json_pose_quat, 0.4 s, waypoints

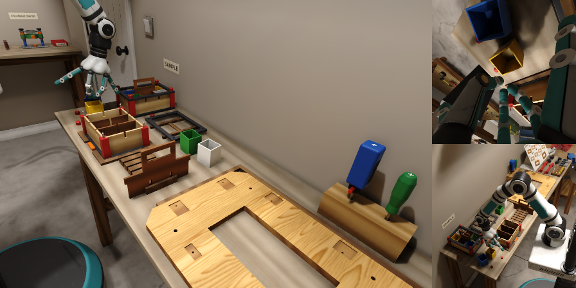R 457 35 116, -31 6 -95, -20 -98 1, 13, tips 0 -14 146, 113 -37 129, 9 11 147, -9 11 147, -112 -37 130. Base. Camera 19 -942 484, 68 53 -51, 64 -77 7
{"arm": {"position": [0.457, 0.035, 0.116], "rotation": [0.013, -0.982, 0.100, 0.160], "gripper": 0.013, "thumb": [0.000, -0.014, 0.146], "index": [0.113, -0.037, 0.129], "middle": [0.009, 0.011, 0.147], "ring": [-0.009, 0.011, 0.147], "little": [-0.112, -0.037, 0.130]}, "base": [0.000, 0.000, 0.000]}

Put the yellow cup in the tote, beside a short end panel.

{"arm": {"position": [0.457, 0.034, 0.067], "rotation": [0.018, -0.983, 0.104, 0.149], "ring": [-0.009, 0.011, 0.146], "little": [-0.113, -0.037, 0.129]}}
